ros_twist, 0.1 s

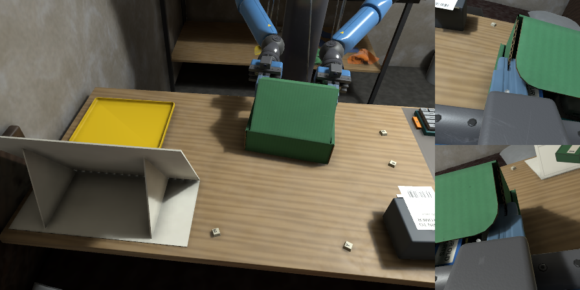R 494 -105 115, 99 -5 -14, -5 -100 -4, 2. L 497 98 115, 99 3 -14, 3 -100 5, 2. Base. Camera 1292 -43 683, -69 -16 -70, -22 97 0

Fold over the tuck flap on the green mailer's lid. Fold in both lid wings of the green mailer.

right_twist: {linear: {x: 0.003, y: 0.004, z: -0.001}, angular: {x: 0.02, y: 0.00, z: 0.01}}
right_gripper: {position: 0.042}
left_twist: {linear: {x: 0.000, y: 0.000, z: 0.000}, angular: {x: 0.00, y: 0.00, z: 0.00}}
left_gripper: {position: 0.000}
cmd_vel: {linear: {x: 0.000, y: 0.000}, angular: {z: 0.00}}
